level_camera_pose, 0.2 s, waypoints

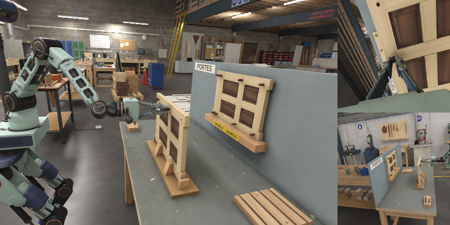R -14 249 853, 95 3 30, -3 100 -1, 12. Base. Camera 564, 1 30 95, 100 -4 0
R497562463595503530497600499012 B500500500

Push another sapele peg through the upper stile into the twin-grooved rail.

R498562464595505530495600499000
